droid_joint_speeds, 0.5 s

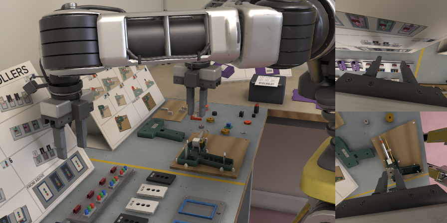R joints 95 20 -106 113 -92 75 -6, 342 -26 119, 0 -1 -100, -99 -15 0, 20. L joints 91 51 -106 92 90 -75 47, 475 278 100, 0 0 -100, 11 -99 0, 52. Torso joints 413. Base. Camera -163 810 495, 54 -76 -36, -82 -58 -1

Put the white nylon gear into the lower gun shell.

[-0.30, -0.32, -0.17, -0.31, -0.27, -0.16, 0.11, 0.88, 0.00, 0.00, 0.00, 0.00, 0.00, 0.00, 0.00, 0.52, 0.000, 0.000, 0.000, 0.000]
